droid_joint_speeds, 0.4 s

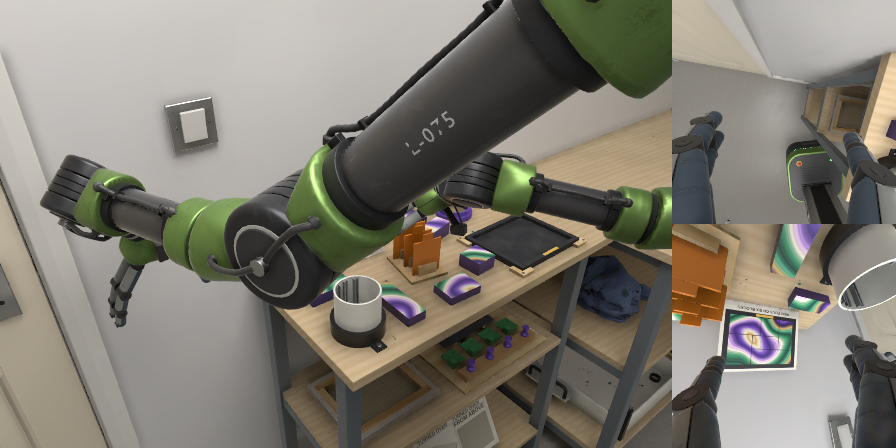R joints -23 -14 113 -53 -72 -52, 526 -151 172, 74 11 -67, -14 99 0, 126, tips 0 -75 146, 12 74 147, -12 74 147. L joints 8 38 53 41 -95 70, 704 230 147, 16 -4 -99, -19 -98 1, 126, tips 0 75 145, 12 -74 147, -12 -74 147. Torso joints 777. Base. Camera 66 525 633, 58 -65 -50, -76 -65 -3

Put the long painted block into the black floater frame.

[0.00, 0.00, 0.00, 0.00, 0.00, 0.00, 0.00, 0.000, 0.000, 0.000, 0.000, 0.000, 0.000, 0.000, 0.000, 0.000, 0.00, 0.00, 0.00, 0.00, 0.00, 0.00, 0.00, 0.000, 0.000, 0.000, 0.000, 0.000, 0.000, 0.000, 0.000, 0.000, 0.000, 0.030, 0.046, 0.033]
